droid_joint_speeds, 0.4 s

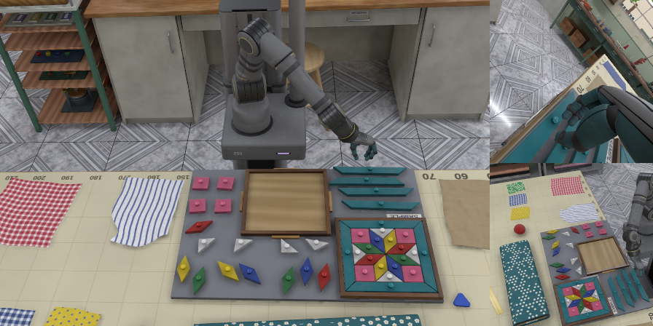R joints -12 16 37 116 36 31 -78, 279 359 88, 0 -1 -100, -12 99 -1, 18, tips 12 24 105, 20 55 105, 5 54 106. Torso joints 540. Base. Camera 1477 152 1270, -70 -9 -71, -6 100 -7

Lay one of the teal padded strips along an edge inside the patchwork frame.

[-0.07, 0.16, -0.01, -0.06, -0.07, -0.10, 0.00, 0.78, 0.000, 0.000, 0.000, 0.000, 0.000, 0.000, 0.000, 0.000, 0.000, 0.000, 0.000, 0.000, 0.000]
